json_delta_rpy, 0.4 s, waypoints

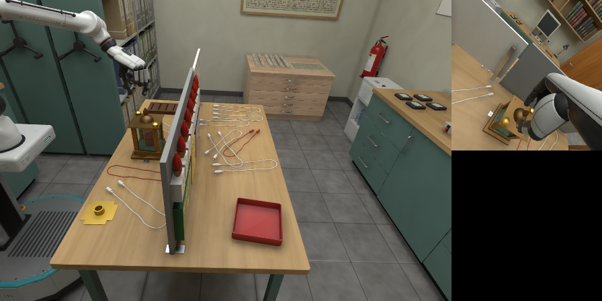R 653 110 288, 1 -9 -100, 100 -2 1, 23, tips 21 35 177, 22 98 178, 9 62 106, -14 57 94, -30 56 85. Base. Camera 993 -990 753, 5 82 -57, 100 -2 6

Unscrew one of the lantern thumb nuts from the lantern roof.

{"arm": {"position": {"x": -6.0, "y": 2.2, "z": -4.9}, "thumb": {"thumb_x": 0.0, "thumb_y": -0.4, "thumb_z": 0.1}, "index": {"index_x": -0.3, "index_y": 0.5, "index_z": 0.0}, "middle": {"middle_x": -0.1, "middle_y": -0.1, "middle_z": 0.1}, "ring": {"ring_x": 0.2, "ring_y": 0.1, "ring_z": 0.7}, "little": {"little_x": 0.4, "little_y": 0.0, "little_z": 0.1}}, "base": {"forward": 0.1, "left": 0.1, "turn_left": 0.0}}
